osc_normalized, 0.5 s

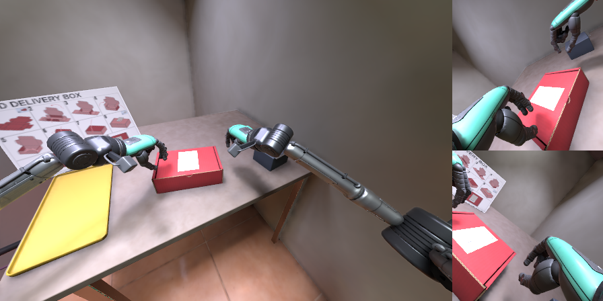R 610 -120 961, 42 15 -89, 85 29 45, 6, tips 15 31 124, 16 62 125, 6 44 74, -10 40 66, -21 39 60. L 581 126 949, 30 -17 -94, -78 52 -35, 26, tips 15 -26 125, 23 -67 126, 7 -67 126, -10 -40 66, -21 -39 60. Base. Head -10 26. Camera 166 -16 1271, 80 -16 -58, -17 -98 3

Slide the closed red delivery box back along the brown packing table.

[-0.452, 0.238, -0.218, 0.030, -0.087, 0.036, 0.86, 0.000, 0.000, 0.000, 0.000, 0.000, 0.000, 0.000, 0.000, 0.000, 0.000, 0.000, 0.000, 0.000, 0.000, 0.000, -0.404, 0.050, -0.164, -0.111, -0.216, 0.456, 0.46, 0.000, 0.000, 0.000, 0.000, 0.000, 0.000, 0.000, 0.000, 0.000, 0.000, 0.000, 0.000, 0.000, 0.000, 0.000, 0.000, 0.000, 0.000, 0.000, 0.000]
